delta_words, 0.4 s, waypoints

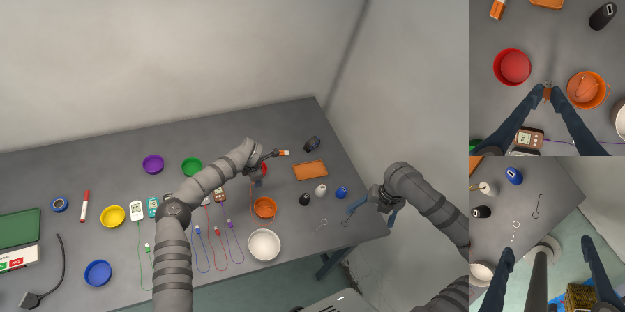R 502 1034 470, 0 100 0, 94 0 -33, 124. L 135 1139 658, 20 97 13, 28 7 -96, 13. Camera 1227, 3 83 56, 100 -4 0

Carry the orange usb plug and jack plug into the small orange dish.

R right 0 tipaway 0 L right 2 near 1 cw 1 close 13
